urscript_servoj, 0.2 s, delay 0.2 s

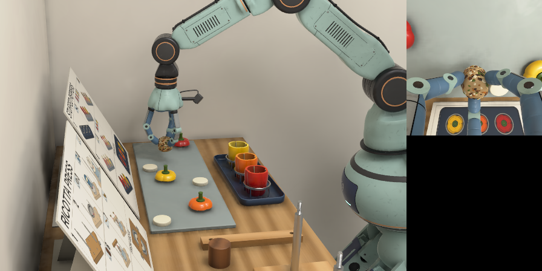R joints -1 35 78 0 57 -69, 572 10 77, 1 1 -100, 34 94 1, 31, tips 0 -23 146, 21 12 146, -21 12 146. Torso joints 253. Camera 482 1495 616, -1 -94 -33, -100 0 2
servoj([-0.0137, 0.6108, 1.3642, 0.0053, 0.9980, -1.2093])
rq_move(199)
set_thumb([0.000, -0.023, 0.146])
set_index([0.021, 0.012, 0.146])
set_middle([-0.021, 0.012, 0.146])
set_torso([0.253])

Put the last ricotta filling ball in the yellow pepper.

servoj([-0.0342, 0.3701, 1.7150, -0.0077, 0.8979, -1.1815])
rq_move(225)
set_thumb([0.000, -0.016, 0.143])
set_index([0.011, 0.007, 0.142])
set_middle([-0.011, 0.007, 0.142])
